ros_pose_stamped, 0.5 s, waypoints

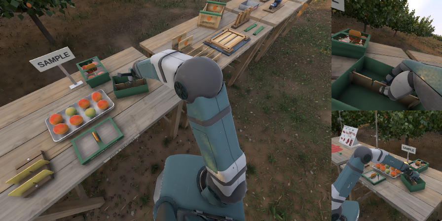R 513 496 46, -10 35 -93, 94 34 2, 0, tips 15 40 123, 21 52 125, 5 55 123. Base. Camera 8 185 594, 53 9 -84, 17 -98 0
pose: {position: {x: 0.5126, y: 0.4955, z: 0.0459}, orientation: {x: -0.564, y: -0.804, z: -0.116, w: 0.146}}
gripper: {position: 0.0000}
thumb: {thumb_x: 0.0150, thumb_y: 0.0399, thumb_z: 0.1234}
index: {index_x: 0.0206, index_y: 0.0520, index_z: 0.1250}
middle: {middle_x: 0.0048, middle_y: 0.0547, middle_z: 0.1233}
base: {forward: 0.0000, left: 0.0000, turn_left: 0.000}

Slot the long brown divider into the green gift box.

pose: {position: {x: 0.5005, y: 0.4858, z: 0.0454}, orientation: {x: -0.481, y: -0.872, z: -0.042, w: 0.079}}
thumb: {thumb_x: 0.0150, thumb_y: 0.0472, thumb_z: 0.1209}
index: {index_x: 0.0201, index_y: 0.0446, index_z: 0.1220}
middle: {middle_x: 0.0049, middle_y: 0.0514, middle_z: 0.1217}
